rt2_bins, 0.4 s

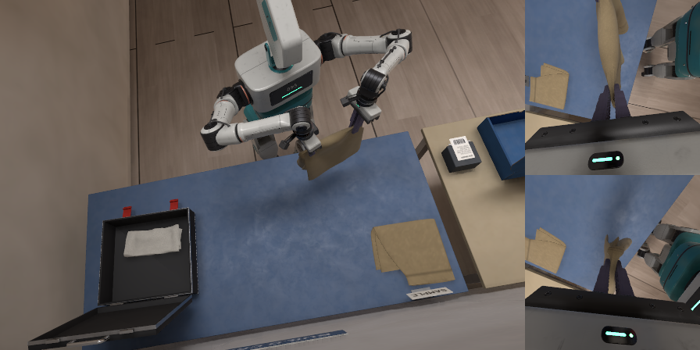R 425 -89 409, 3 14 -99, -100 -1 -3, 12. L 434 101 408, 3 -14 -99, -100 -1 -3, 10. Base. Camera 873 -398 1556, -37 9 -92, 49 86 -12

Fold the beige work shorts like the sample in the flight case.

0 128 129 127 129 127 130 242 128 128 128 128 128 128 245 123 127 176
